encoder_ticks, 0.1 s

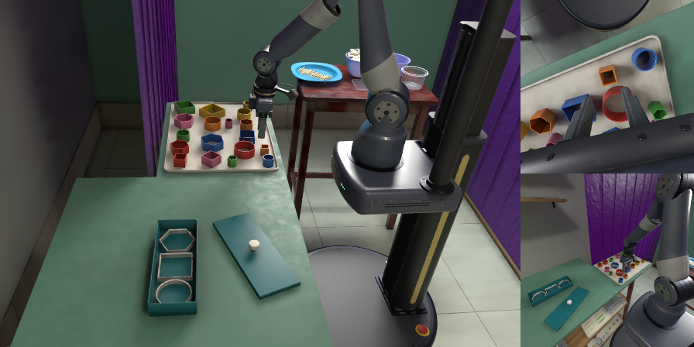R joints 24 28 110 0 41 -17, 380 -139 85, 2 -1 -100, 11 99 -1, 40. Torso joints 486. Base. Camera 581 1075 754, -14 -82 -56, -99 13 6
2316,2361,3304,2048,2514,1849,40,486,0,0,2048

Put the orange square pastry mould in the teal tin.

2312,2372,3328,2048,2480,1858,40,486,0,0,2048
